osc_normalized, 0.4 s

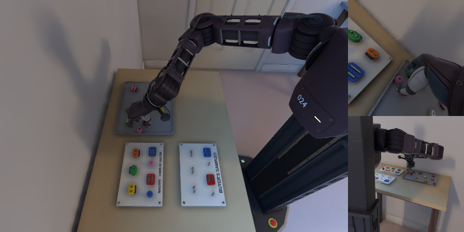R 555 -189 41, 0 0 -100, 99 -16 0, 27, tips 13 12 104, 12 66 105, 5 36 62, -8 34 55, -18 33 50. Base. Camera 555 218 622, -18 -58 -79, -97 23 5

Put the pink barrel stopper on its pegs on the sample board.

[0.006, 0.000, -0.022, 0.000, 0.000, 0.000, 0.56, 0.000, 0.025, 0.000, 0.000, -0.016, 0.000, 0.000, 0.000, 0.000, 0.000, 0.000, 0.000, 0.000, 0.000, 0.000, 0.000, 0.000, 0.000]
